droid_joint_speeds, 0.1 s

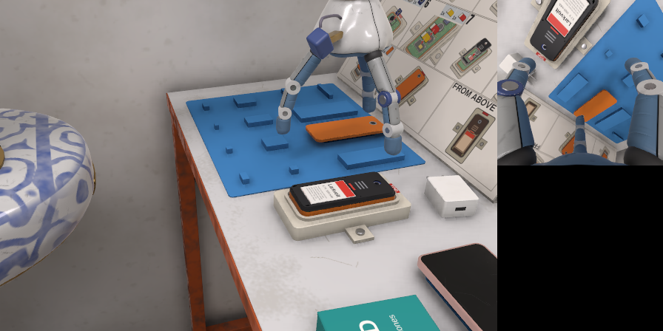R joints 5 32 0 99 -8 49 -98, 536 -69 65, 0 -10 -99, -13 99 -10, 142, tips 0 -79 147, 68 40 147, -69 40 147. Torso joints 451. Camera 228 -538 337, 30 80 -52, 93 -36 -1

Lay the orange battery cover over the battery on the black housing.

[-0.14, 0.15, -0.02, -0.22, -0.01, 0.10, 0.24, 0.00, 0.000, 0.000, 0.000, 0.000, 0.000, 0.000, 0.000, 0.000, 0.000, 0.000]
